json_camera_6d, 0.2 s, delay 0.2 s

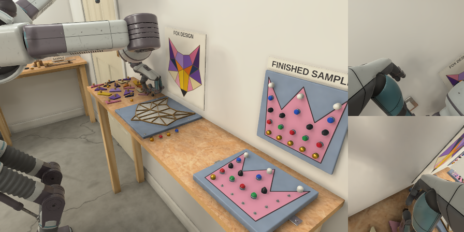R -115 -119 1322, 3 89 46, 89 19 -41, 6, tips 24 39 133, 27 77 136, 9 55 93. L -285 -560 1113, 33 73 59, -82 53 -20, 119, tips 22 14 152, 30 -130 154, 6 -130 154. Base. Camera 1346, -3 -89 -46
{"right": {"position": [-0.115, -0.119, 1.322], "rotation": [0.454, -0.420, 0.786, 0.891, 0.189, -0.414], "gripper": 0.006, "thumb": [0.024, 0.039, 0.133], "index": [0.027, 0.077, 0.136], "middle": [0.009, 0.055, 0.093]}, "left": {"position": [-0.285, -0.560, 1.113], "rotation": [0.460, 0.422, -0.781, -0.823, 0.533, -0.197], "gripper": 0.119, "thumb": [0.022, 0.014, 0.152], "index": [0.030, -0.130, 0.154], "middle": [0.006, -0.130, 0.154]}, "base": [0.000, 0.000, 0.000]}

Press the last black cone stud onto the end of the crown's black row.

{"right": {"position": [-0.115, -0.108, 1.328], "rotation": [0.454, -0.416, 0.788, 0.890, 0.181, -0.418], "gripper": 0.000, "thumb": [0.024, 0.044, 0.133], "index": [0.027, 0.069, 0.136], "middle": [0.009, 0.055, 0.093]}, "left": {"position": [-0.284, -0.560, 1.114], "rotation": [0.460, 0.422, -0.781, -0.823, 0.532, -0.198], "gripper": 0.119, "thumb": [0.022, 0.014, 0.152], "index": [0.030, -0.130, 0.154], "middle": [0.006, -0.130, 0.154]}, "base": [0.000, 0.000, 0.000]}
